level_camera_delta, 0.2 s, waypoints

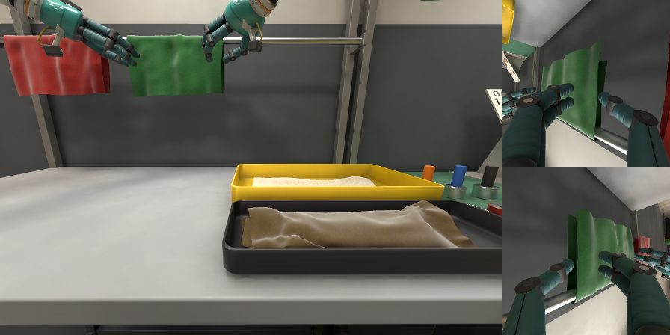R -84 -183 512, -65 39 65, -71 0 -71, 36, tips 0 -27 146, 12 26 147, -12 26 147. L -318 -173 510, 65 40 64, -70 0 71, 36, tips 0 27 145, 12 -26 147, -12 -26 147. Base. Head 0 13. Camera 134, 0 22 98, 100 0 0

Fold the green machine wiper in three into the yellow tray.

R491500505500500500499t500500500i500500500m500500500 L508500503501500499500t500500500i500500500m500500500 B500500500 E500501
